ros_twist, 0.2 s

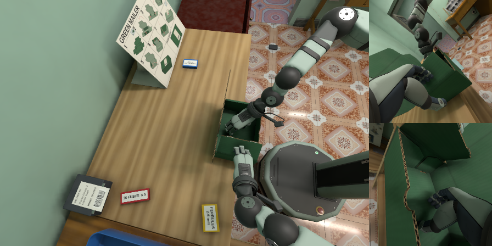R 564 -6 814, 1 1 -100, 81 58 1, 49, tips 10 8 104, 17 69 105, 3 69 105, -11 71 103. L 550 145 900, 3 -29 -96, -11 95 -29, 55, tips 13 -4 104, 18 -70 105, 4 -74 105, -10 -75 103. Base. Camera 671 290 1510, 16 -37 -92, -97 -23 -7

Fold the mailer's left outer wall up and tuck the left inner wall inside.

right_twist: {linear: {x: 0.000, y: 0.000, z: 0.000}, angular: {x: 0.00, y: 0.00, z: 0.00}}
right_gripper: {position: 0.048}
right_thumb: {thumb_x: 0.000, thumb_y: 0.000, thumb_z: 0.000}
right_index: {index_x: 0.000, index_y: 0.000, index_z: 0.000}
right_middle: {middle_x: 0.000, middle_y: 0.000, middle_z: 0.000}
right_ring: {ring_x: 0.000, ring_y: 0.000, ring_z: 0.000}
left_twist: {linear: {x: 0.039, y: -0.083, z: -0.032}, angular: {x: 0.53, y: 0.04, z: -0.45}}
left_gripper: {position: 0.059}
left_thumb: {thumb_x: 0.000, thumb_y: 0.000, thumb_z: 0.000}
left_index: {index_x: -0.005, index_y: -0.006, index_z: 0.001}
left_middle: {middle_x: 0.000, middle_y: 0.000, middle_z: 0.000}
left_ring: {ring_x: 0.000, ring_y: 0.000, ring_z: 0.000}
cmd_vel: {linear: {x: 0.000, y: 0.001}, angular: {z: 0.00}}
